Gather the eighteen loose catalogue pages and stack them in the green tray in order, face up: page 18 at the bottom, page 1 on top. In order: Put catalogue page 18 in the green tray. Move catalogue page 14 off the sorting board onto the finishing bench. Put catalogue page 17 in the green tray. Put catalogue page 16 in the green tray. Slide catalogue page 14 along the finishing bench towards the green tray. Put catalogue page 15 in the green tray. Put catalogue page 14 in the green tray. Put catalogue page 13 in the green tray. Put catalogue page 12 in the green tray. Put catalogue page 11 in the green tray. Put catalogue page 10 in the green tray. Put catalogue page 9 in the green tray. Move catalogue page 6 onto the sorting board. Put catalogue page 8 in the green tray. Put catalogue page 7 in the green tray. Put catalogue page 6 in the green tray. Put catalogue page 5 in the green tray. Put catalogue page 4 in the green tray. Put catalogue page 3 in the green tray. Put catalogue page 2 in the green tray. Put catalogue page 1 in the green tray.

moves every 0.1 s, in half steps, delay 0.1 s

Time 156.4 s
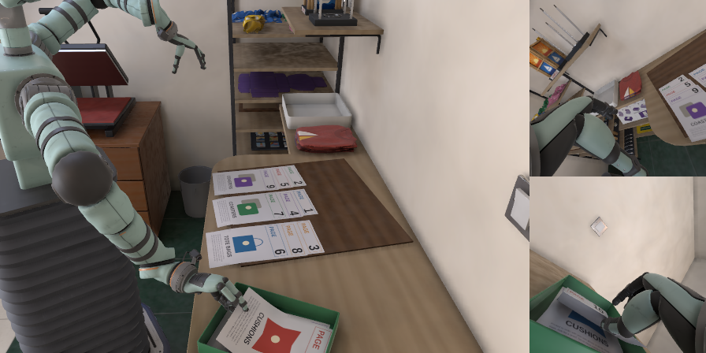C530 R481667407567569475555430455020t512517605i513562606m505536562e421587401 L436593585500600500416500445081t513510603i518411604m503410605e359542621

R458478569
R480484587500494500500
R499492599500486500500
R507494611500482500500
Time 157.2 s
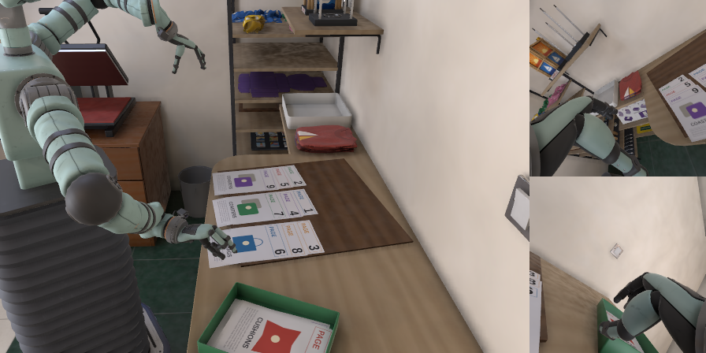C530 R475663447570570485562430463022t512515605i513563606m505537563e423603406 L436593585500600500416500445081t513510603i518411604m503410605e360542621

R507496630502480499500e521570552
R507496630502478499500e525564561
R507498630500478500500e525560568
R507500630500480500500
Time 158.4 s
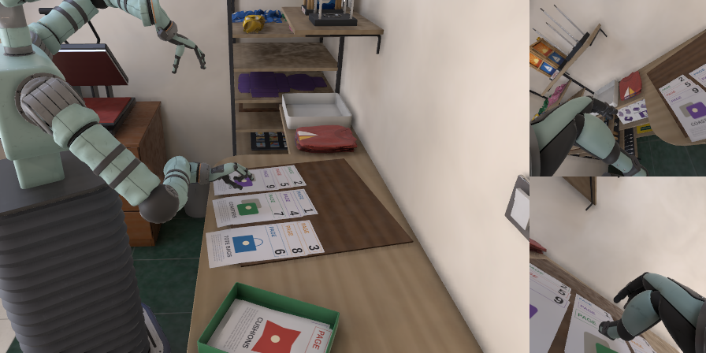C530 R482668538569570516572430494022t512515605i513563606m505537563e436637462 L436593585500600500416500445081t513510603i518411604m503410605e360542621

R506518601501482502500
R503516579501486502500
R501516552501490502500
R500520525
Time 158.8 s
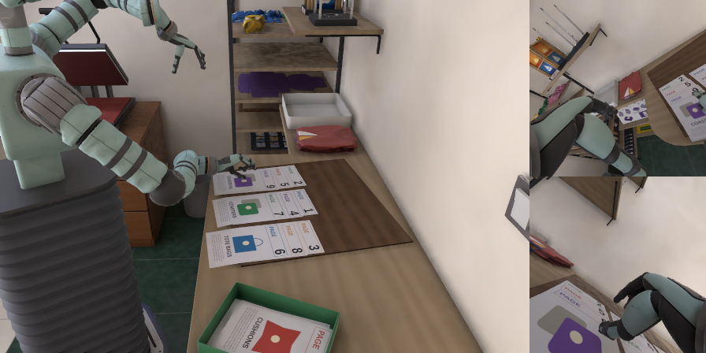C530 R483672557567571523572431501022t512515605i513563606m505537563e436637475 L436593585500600500416500445081t513510603i518411604m503410605e359542621

R500522506
R497514499
R495504497
R479500494
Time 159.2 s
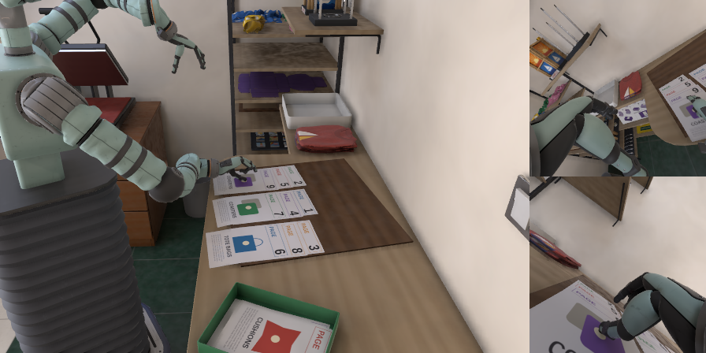C530 R483676561566571525573431503022t513516605i513563606m505537563e434638478 L436593585500600500416500445081t513510603i518411604m503410605e359542621

R463498491
R449496487t500497500
R442494485e487512487
R459482490t500497500e497504491
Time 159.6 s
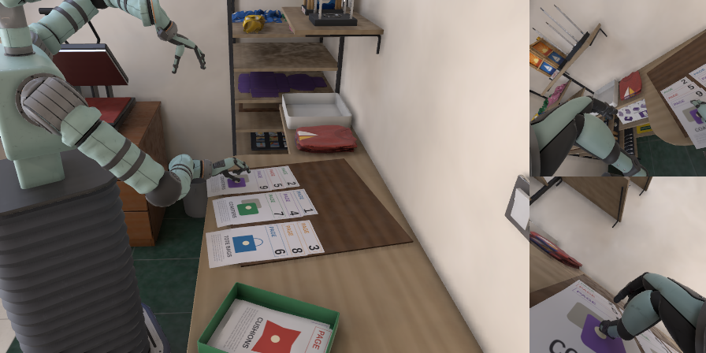C530 R476676559566571525573432503021t513516604i513563606m505537563e432640476 L436593585500600500416500445081t513510603i518411604m503410605e359542621

R475470496501502497500t500499500
R460478494502508493500
R434490492503514489500t500501500
R423498490504516486500
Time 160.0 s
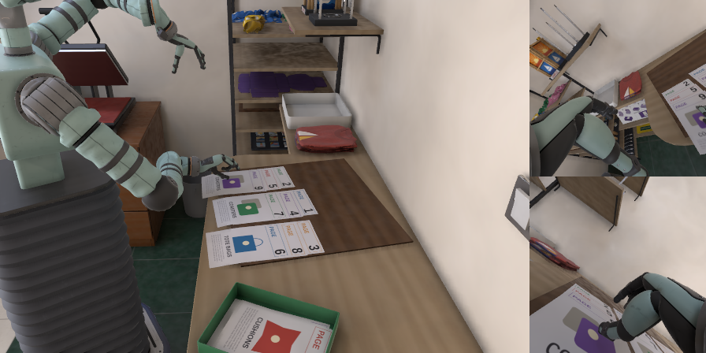C530 R468672557568569524571430500023t513514604i513563606m505537563e430642475 L436593585500600500416500445081t513510603i518411604m503410605e359542621

R421498490504516486500
R421498490504518486500
R425502489504516486500e429530520
R436522490501510491500e446520514
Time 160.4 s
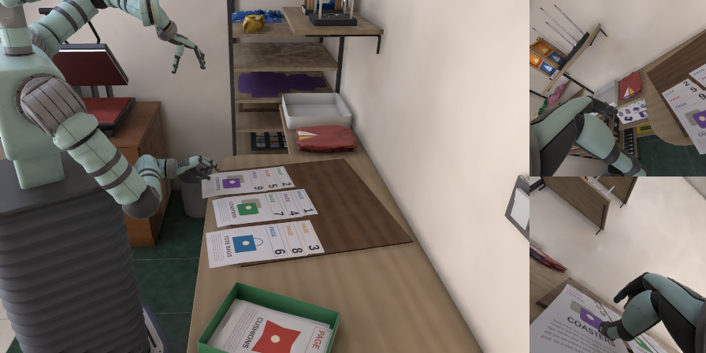C530 R449672555578561515562423488022t513515604i513563606m505537563e411652479 L436593585500600500416500445081t513510603i518411604m503410605e359542621

R451542491
R479552494500500500500
R506550500
R534530508
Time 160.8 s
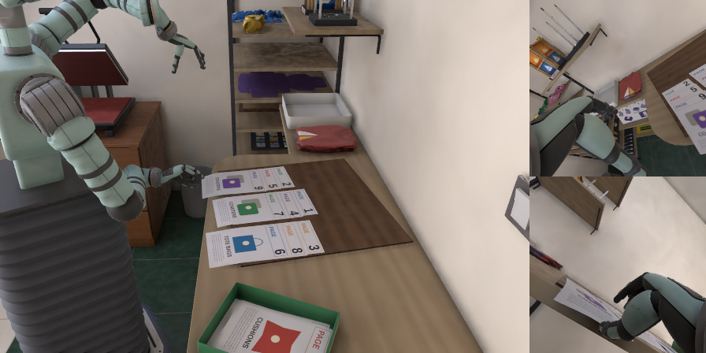C530 R441680553580558513560421486022t513515604i513563606m505537563e406654480 L436593585500600500416500445081t513510603i518411604m503410605e360542621

R550508511
R534498506
R511496501
hold
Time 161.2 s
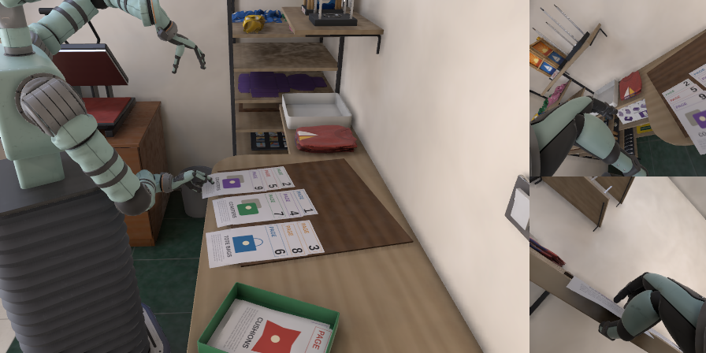C530 R449685555580559513560421487022t513515604i513563606m505537563e410651484 L436593585500600500416500445081t513510603i518411604m503410605e360542621

hold
hold
hold
R499498498
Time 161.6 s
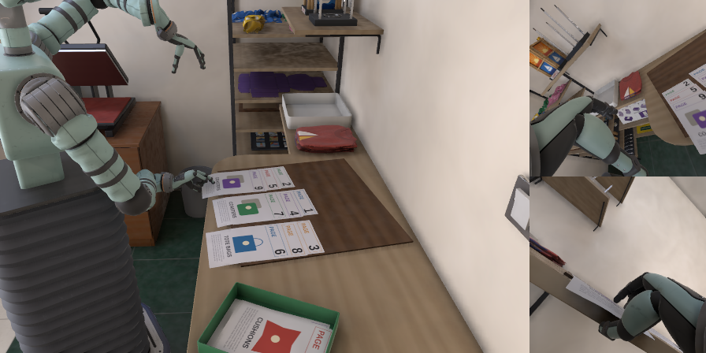C530 R449685555580559514560421487022t513515604i513563606m505537563e411651484 L436593585500600500416500445081t513510603i518411604m503410605e359542621

R499498496
hold
hold
hold
R504492499t500505500i500494499
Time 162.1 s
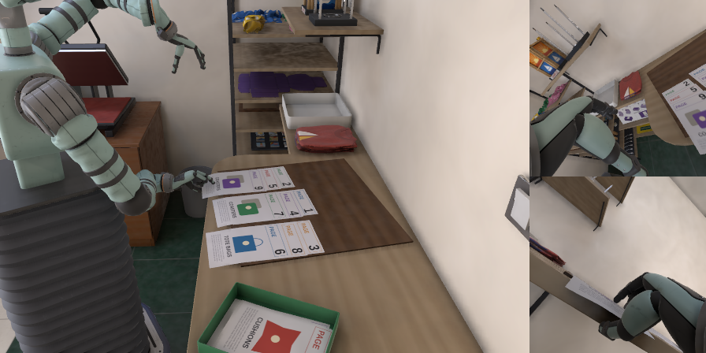C530 R449685555580559514560421487022t513515604i513563606m505537563e411651483 L436593585500600500416500445081t513510603i518411604m503410605e360542621

R506486500
R504480501500502500500t500505500i500494500e511494501
R497474499t500504500i500496500
R495472497t500504500i500496500
